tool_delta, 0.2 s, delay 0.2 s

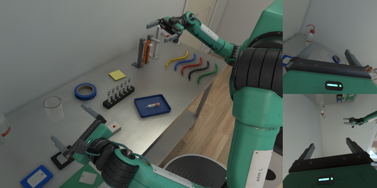R 118 403 880, -75 9 -66, 67 14 -73, 110. L -157 477 379, -74 8 67, 58 -43 69, 110. Camera 742, 7 67 74, 99 -10 0

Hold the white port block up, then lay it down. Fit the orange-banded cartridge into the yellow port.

R525530506506512503500 L485513510479483510500
